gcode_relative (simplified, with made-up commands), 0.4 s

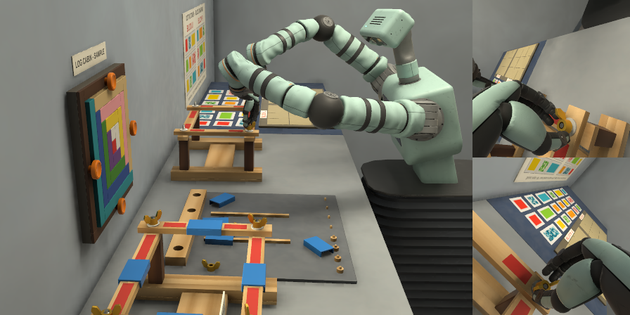R 605 -150 182, 6 0 -100, 9 -100 1, 21, tips 13 23 104, 18 56 105, 4 56 105. L 594 148 183, 10 -1 -99, 42 91 3, 19, tips 13 -24 104, 17 -55 105, 4 -55 105. Base. Camera 513 1709 625, 7 -94 -33, -100 -8 0

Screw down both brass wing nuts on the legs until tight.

T1 G91 G1 X-1.1 Y1.6 Z8.7 A-0.1 B3.7 C25.7 S19.1
T1 M100 (thumb) -1.2 0.1 0.3
T1 M100 (middle) -0.1 0.7 1.4
T2 G91 G1 X0.1 Y0.9 Z9.2 A-1.6 B2.2 C25.7 S19.7
T2 M100 (thumb) 0.6 1.4 1.1
T2 M100 (index) -0.1 -3.1 0.2
T2 M100 (middle) 0.0 -0.9 1.0
